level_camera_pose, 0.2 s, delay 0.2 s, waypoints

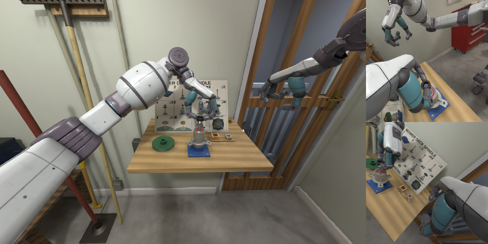R 344 163 431, 0 100 -1, -36 0 93, 29, tips 24 23 133, 24 92 135, 9 54 93. L 70 224 444, -6 96 -26, -97 0 23, 12, tips 25 -35 133, 26 -80 135, 9 -55 81. Camera 381, 0 47 88, 100 0 0
R586541358500600499464500593029t500500500i500500500m500500500 L518556361494596474403500523012t500500500i500500500m500500500

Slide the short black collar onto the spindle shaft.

R586541358500600499464501593030 L518566361494596474403500523010t500499499i500504499
